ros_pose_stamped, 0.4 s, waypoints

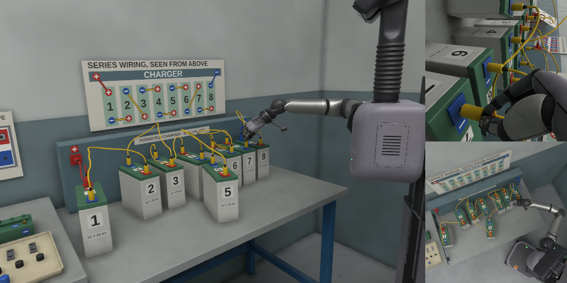R 509 -353 210, 50 -36 -79, 59 81 1, 0, tips 11 31 104, 14 46 105, 5 37 57, -9 34 51. Base. Camera 244 927 503, 31 -92 -22, -95 -31 -4
pose: {position: {x: 0.5088, y: -0.3529, z: 0.2095}, orientation: {x: 0.296, y: 0.899, z: -0.097, w: 0.309}}
gripper: {position: 0.0000}
thumb: {thumb_x: 0.0109, thumb_y: 0.0310, thumb_z: 0.1039}
index: {index_x: 0.0142, index_y: 0.0456, index_z: 0.1048}
middle: {middle_x: 0.0054, middle_y: 0.0366, middle_z: 0.0566}
ring: {ring_x: -0.0087, ring_y: 0.0339, ring_z: 0.0508}
base: {forward: 0.0000, left: 0.0000, turn_left: 0.000}

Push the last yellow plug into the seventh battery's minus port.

pose: {position: {x: 0.5084, y: -0.3542, z: 0.1913}, orientation: {x: 0.296, y: 0.901, z: -0.099, w: 0.302}}
thumb: {thumb_x: 0.0137, thumb_y: 0.0410, thumb_z: 0.1005}
index: {index_x: 0.0158, index_y: 0.0367, index_z: 0.1015}
middle: {middle_x: 0.0054, middle_y: 0.0366, middle_z: 0.0536}
ring: {ring_x: -0.0087, ring_y: 0.0349, ring_z: 0.0488}
base: {forward: 0.0002, left: -0.0001, turn_left: 0.000}
